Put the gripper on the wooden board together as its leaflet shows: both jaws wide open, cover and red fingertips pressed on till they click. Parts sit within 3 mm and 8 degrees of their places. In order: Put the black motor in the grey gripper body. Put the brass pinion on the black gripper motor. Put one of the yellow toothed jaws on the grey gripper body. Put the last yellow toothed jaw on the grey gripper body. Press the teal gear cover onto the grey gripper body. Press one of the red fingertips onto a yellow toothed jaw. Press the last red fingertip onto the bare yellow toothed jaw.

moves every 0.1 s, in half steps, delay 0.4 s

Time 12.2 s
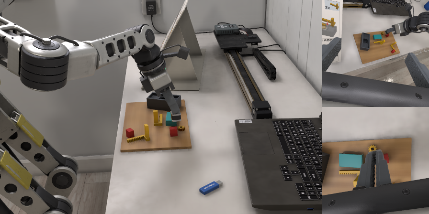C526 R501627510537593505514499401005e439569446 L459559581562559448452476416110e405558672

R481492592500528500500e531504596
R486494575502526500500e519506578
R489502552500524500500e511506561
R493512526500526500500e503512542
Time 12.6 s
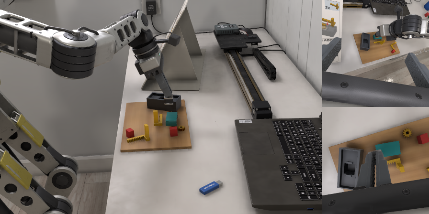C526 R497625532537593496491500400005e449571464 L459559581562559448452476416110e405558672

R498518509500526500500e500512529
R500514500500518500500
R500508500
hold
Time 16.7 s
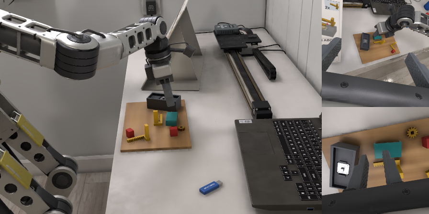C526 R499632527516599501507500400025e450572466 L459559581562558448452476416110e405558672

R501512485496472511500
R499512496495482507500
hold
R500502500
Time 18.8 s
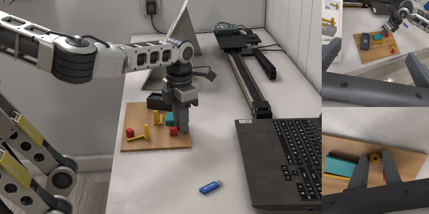C526 R504642510500600500542500409019e449574466 L459559581562558448452476416110e405558672

R500480500500488500500
R498464502500474500500
R495462515502466500500
R491472533500464502500
R486478550500464500500
R482484559500466500500
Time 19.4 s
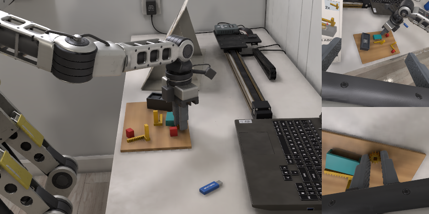C526 R504640510500600500547500412019e449574465 L459559581562558448452476416110e405558672

R481490564500466500500
R482490565500464500500
R482490565500464500500
R481490564500466500500
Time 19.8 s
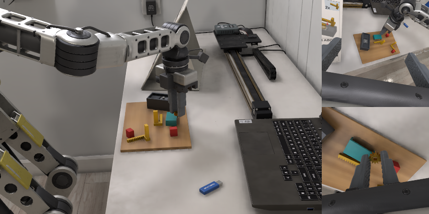C526 R502634518500600500569500427019e451571467 L459559581562558448452476416110e405558672

R481490564500466500500
R481490564500466502500
R485494554500466502500
R489502541502468500500
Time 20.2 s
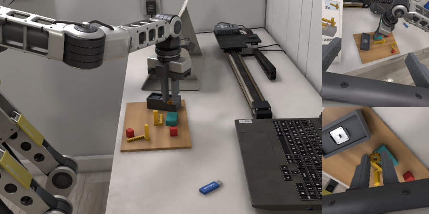C526 R498632532500600500585500448019e453570475 L459559581562558448452476416110e405558672

R493510522502470500500
R496516509500472500500
R500514502500482500500
R500508500
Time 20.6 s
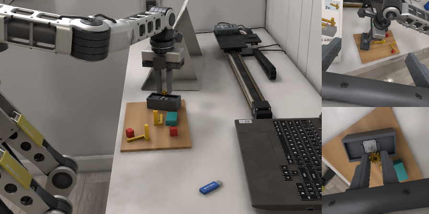C526 R495630544499600499596500471019e455569484 L459559581562558448452476416110e405558672

hold
hold
hold
R500504500
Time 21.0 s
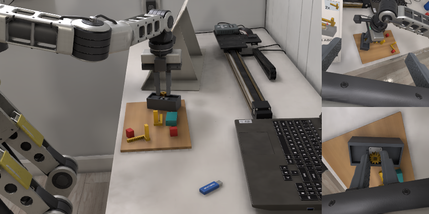C526 R494633546500600500599500487019e455570486 L459559581562558448452476416110e405558672

R500506500
R500510500
R500510500
hold
hold
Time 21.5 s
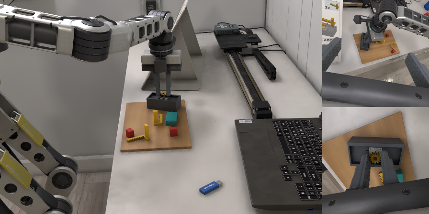C526 R494634546500600500599500487019e455570486 L459559581562558448452476416110e405558672

hold
R502502500
R502506500500500498515
R500506500500500498505
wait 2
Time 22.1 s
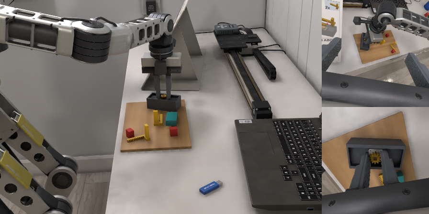C526 R494635546500600500599500487019e455571486 L459559581562558448452476416110e405558672

hold
hold
hold
R498486490504500501500
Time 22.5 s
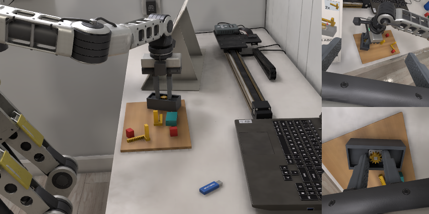C526 R494636546501600500599499487024e455572486 L459559581562558448452476416110e405558672

R495472477510498500500
R491472451518496498500
R486484429526492496503
R483488414532490497500
R481488412533490499500
R482488418531492499500
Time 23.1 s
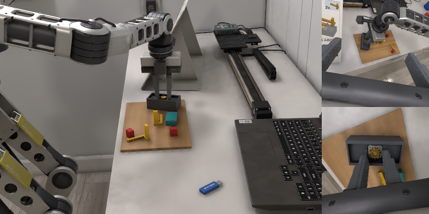C526 R494633544501600503599500487024e454571482 L459559581562558448452476416110e405558672

R485490432527492500500
R490500455518494500500
R496512480508498500500
R499512496
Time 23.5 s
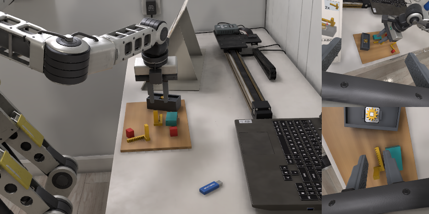C526 R490629527502597525600499494027e445572456 L459559581562558447451476416110e405558672

R500504498500500500500
R500500500
hold
R500504502
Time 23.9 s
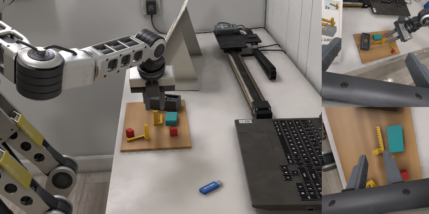C526 R488629517501592538600500498027e436573445 L459559581562558448452476416110e405558672

R499516506
R500530510
R501534512
R500528510
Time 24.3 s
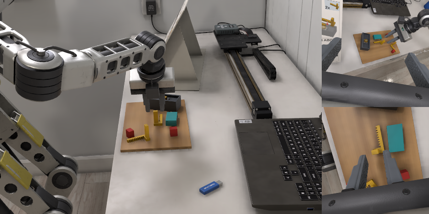C526 R488630517501592538600500498027e436573445 L459559581562558448452476416110e405558672

R499514506
hold
hold
R500500500500500500473
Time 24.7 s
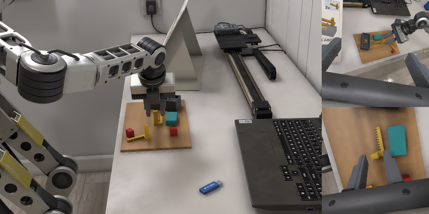C526 R488635518501592538600500498027e437575446 L459559581562558448452476416110e405558672

hold
hold
hold
hold
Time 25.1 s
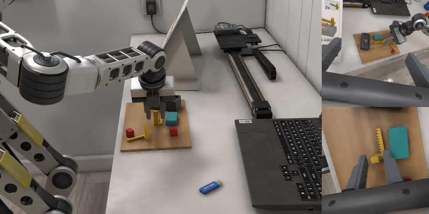C526 R488637519501592538600500498027e437576447 L459559581562558448452476416110e405558672

hold
R500476500
R500454500
R501450506
R498460511500504502500
R500474516500518502500
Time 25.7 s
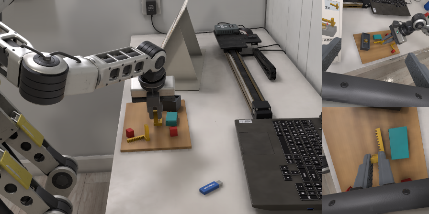C526 R488637519501592538600500498011e437576447 L459559581562558448452476416110e405558672

R501488516500530500500
R502494518502536500500
R502496520502538500500
R501498522500538500500
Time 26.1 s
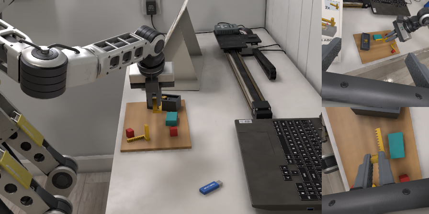C526 R488627521502592538600500495011e438573446 L459559581562558448452476416110e405558672

R499498523500538500500e508498508
R499498523500538500500e510496510
R501498522500536500500
R501498522498536500500
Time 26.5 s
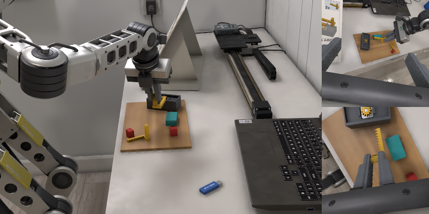C526 R488626525512592537595500469011e438573447 L459559581562558448452476416110e405558672

R499500523498538500500
R499500523500538500500
R498500521500538500500
R498498521500538500500
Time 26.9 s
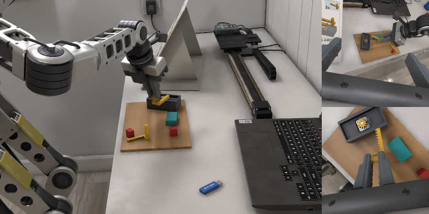C526 R488625530522592532583500444011e440572449 L459559581562558448452476416110e405558672

R499498523500538500500
R501498522500536500500
R500498520500536500500
R498498521500538500500
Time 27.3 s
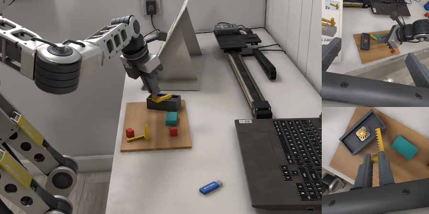C526 R488625534530592524564500423011e443574454 L459559581562558448452476416110e405558672

R496498521500538500500
R496498521500538500500
R498500521498536500500
R498500521498536500500
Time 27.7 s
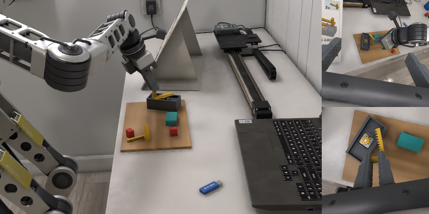C526 R488624539535592516540500408011e446576461 L459559581562559448452476416110e405558672

R496498521500538500500
R496498521500538498500
R496500519500536498500
R498502517500536500500
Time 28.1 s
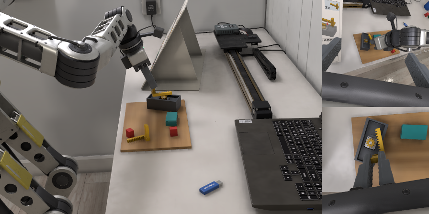C526 R487624544538592505513500401011e449578470 L459559581562559448452476416110e405558672

R497506513500536500500
R498512509500534500500
R498518502500530500500e503498522
R498514500500518500500e506486511
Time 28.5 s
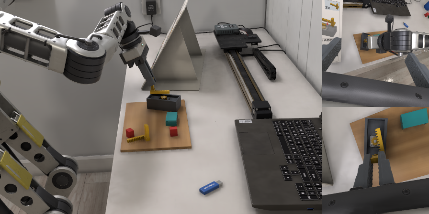C526 R487624548538592494485500401011e451580480 L459559581562558448452476416110e405558672

R500506500e505488503
R500502500e502494500
hold
hold
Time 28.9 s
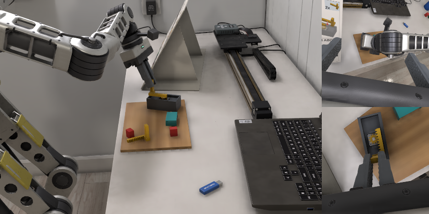C526 R486627549536592485462500407011e452581487 L459559581562558448452476416110e405558672

R500502500500496502500
R500504498501494504500
R500506498
R500508500
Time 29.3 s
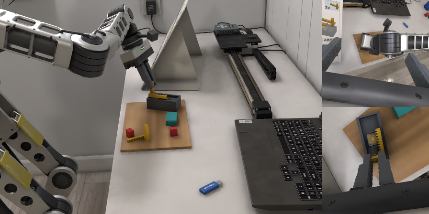C526 R486627549536592485462500408011e452579487 L459559581562558448452476416110e405558672

R502510500
R500508500
R500504500
R500502500
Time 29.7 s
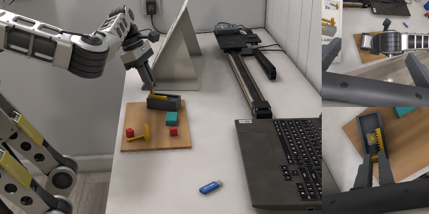C526 R486628549535593486464500407011e452579486 L459559581562558448452476416110e405558672

hold
hold
R500502500
R500504500500500500515
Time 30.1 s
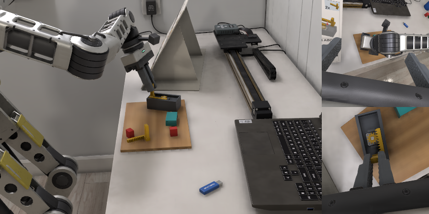C526 R486630549535593486464500407011e452580486 L459559581562558448452476416110e405558672

R500504500500500500509
hold
hold
hold
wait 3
